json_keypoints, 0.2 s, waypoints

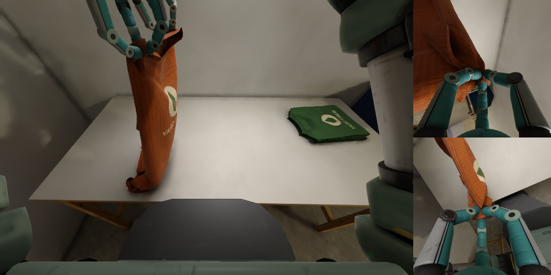R 386 116 1309, 26 9 -96, -82 -50 -27, 5, tips 0 -12 145, 8 3 142, -10 5 143. L 613 116 1299, 39 -29 -87, 85 48 22, 2, tips 0 10 144, 8 -4 143, -7 -4 143. Base. Head 0 48. Camera 105 1 1388, 67 0 -75, 0 -100 0
{"right": {"points": [355.3, 105.1, 1424.9, 396.6, 121.8, 1312.8, 375.9, 109.3, 1306.1], "thumb": [0.0, -12.2, 144.6], "index": [8.0, 3.2, 142.3], "middle": [-9.6, 4.8, 143.2]}, "left": {"points": [566.0, 150.9, 1404.1, 622.3, 121.4, 1301.7, 603.2, 110.6, 1296.8], "thumb": [0.0, 10.2, 143.8], "index": [8.1, -4.4, 143.2], "middle": [-7.4, -3.8, 143.1]}, "base": [0.0, 0.0, 0.000], "head": [0.001, 0.836]}

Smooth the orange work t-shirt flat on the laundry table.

{"right": {"points": [354.4, 123.3, 1425.2, 396.6, 141.8, 1313.6, 375.0, 128.8, 1306.4], "thumb": [0.0, 6.4, 133.5], "index": [-12.0, -6.6, 127.7], "middle": [12.6, -7.0, 127.5]}, "left": {"points": [566.1, 171.2, 1404.3, 625.3, 143.4, 1302.6, 600.7, 129.5, 1296.2], "thumb": [0.0, -6.7, 133.5], "index": [-13.8, 7.4, 127.1], "middle": [14.4, 8.0, 126.9]}, "base": [0.0, -15.8, 0.000], "head": [-0.001, 0.836]}
